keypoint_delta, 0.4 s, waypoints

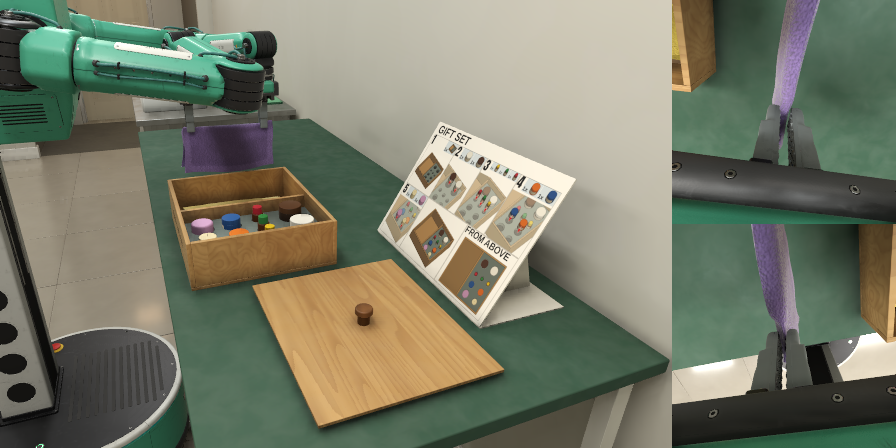R -391 344 1349, 0 100 1, 33 1 -94, 5. L -202 346 1412, -1 100 1, -33 -1 94, 9. Base. Camera 544, 1 42 91, 100 -1 0

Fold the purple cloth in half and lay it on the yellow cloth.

R499500501502500495499500503 L499500501502500495500499503 B483463499
